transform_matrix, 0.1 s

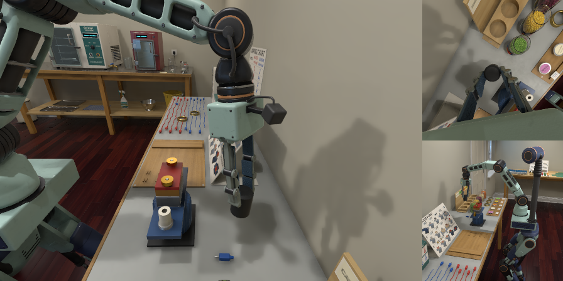R 607 -99 242, 13 -15 -98, -68 -73 2, 42. Base. Camera 520 -401 514, 6 88 -47, 100 -5 3
matrix: 0.723 -0.678 0.132 0.607 -0.662 -0.735 -0.148 -0.099 0.197 0.019 -0.980 0.242; gripper: 0.042
base: 0.000 0.000 0.000

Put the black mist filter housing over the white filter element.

matrix: 0.570 -0.816 0.099 0.553 -0.798 -0.578 -0.172 -0.092 0.197 0.019 -0.980 0.275; gripper: 0.034
